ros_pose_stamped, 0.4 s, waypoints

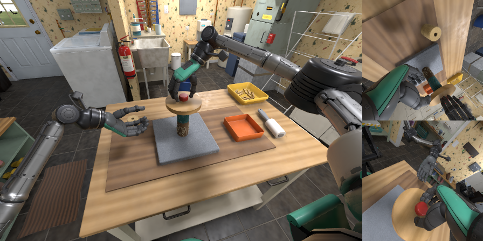R 545 -197 253, -1 0 -100, -8 100 0, 47, tips 15 16 124, 21 78 126, 4 78 126, -12 78 122, -28 80 110. L 520 -24 222, 20 -98 3, -12 0 99, 42, tips 15 -18 124, 21 -75 125, 4 -76 126, -12 -76 122, -27 -78 109. Base. Head -19 40. Camera 96 -27 553, 70 -25 -67, -32 -95 1
right_pose: {position: {x: 0.5451, y: -0.1968, z: 0.2528}, orientation: {x: 0.041, y: -0.999, z: 0.001, w: 0.004}}
right_gripper: {position: 0.0466}
right_thumb: {thumb_x: 0.0149, thumb_y: 0.0162, thumb_z: 0.1244}
right_index: {index_x: 0.0214, index_y: 0.0779, index_z: 0.1260}
right_middle: {middle_x: 0.0044, middle_y: 0.0778, middle_z: 0.1257}
right_ring: {ring_x: -0.0124, ring_y: 0.0775, ring_z: 0.1218}
right_little: {little_x: -0.0277, little_y: 0.0800, little_z: 0.1095}
left_pose: {position: {x: 0.5200, y: -0.0236, z: 0.2221}, orientation: {x: 0.697, y: 0.028, z: 0.112, w: 0.708}}
left_gripper: {position: 0.0419}
left_thumb: {thumb_x: 0.0152, thumb_y: -0.0183, thumb_z: 0.1245}
left_index: {index_x: 0.0210, index_y: -0.0749, index_z: 0.1251}
left_middle: {middle_x: 0.0041, middle_y: -0.0755, middle_z: 0.1258}
left_ring: {ring_x: -0.0124, ring_y: -0.0761, ring_z: 0.1217}
left_little: {little_x: -0.0275, little_y: -0.0777, little_z: 0.1089}
base: {forward: 0.0000, left: 0.0000, turn_left: 0.000}
head: {pan: -0.329, tilt: 0.698}

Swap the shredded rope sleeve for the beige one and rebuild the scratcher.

right_pose: {position: {x: 0.5443, y: -0.1942, z: 0.2522}, orientation: {x: -0.328, y: -0.945, z: 0.003, w: 0.003}}
right_gripper: {position: 0.0465}
right_thumb: {thumb_x: 0.0148, thumb_y: 0.0163, thumb_z: 0.1244}
right_index: {index_x: 0.0214, index_y: 0.0769, index_z: 0.1250}
right_middle: {middle_x: 0.0044, middle_y: 0.0776, middle_z: 0.1257}
right_ring: {ring_x: -0.0124, ring_y: 0.0769, ring_z: 0.1217}
right_little: {little_x: -0.0277, little_y: 0.0795, little_z: 0.1095}
left_pose: {position: {x: 0.5197, y: -0.0240, z: 0.2223}, orientation: {x: 0.697, y: 0.028, z: 0.112, w: 0.707}}
left_gripper: {position: 0.0418}
left_thumb: {thumb_x: 0.0153, thumb_y: -0.0180, thumb_z: 0.1245}
left_index: {index_x: 0.0210, index_y: -0.0742, index_z: 0.1254}
left_middle: {middle_x: 0.0041, middle_y: -0.0755, middle_z: 0.1259}
left_ring: {ring_x: -0.0124, ring_y: -0.0759, ring_z: 0.1216}
left_little: {little_x: -0.0274, little_y: -0.0783, little_z: 0.1089}
head: {pan: -0.328, tilt: 0.698}
